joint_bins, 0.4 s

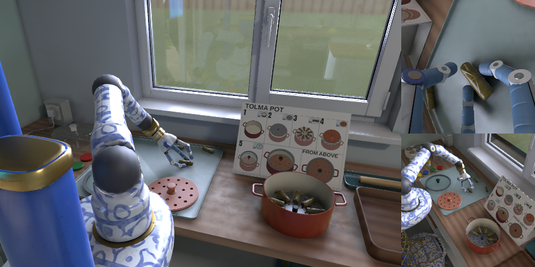R joints -37 69 -25 76 -25 60 -52, 580 19 26, 3 -76 -65, -4 65 -76, 37, tips 0 -26 146, 23 13 147, -23 13 146. Torso joints 556. Base. Camera -427 -357 702, 85 27 -45, 30 -95 1

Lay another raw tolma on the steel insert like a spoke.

128 128 128 128 128 128 128 49 128 132 128 124 126 128 131 127 128 128 128 128 128
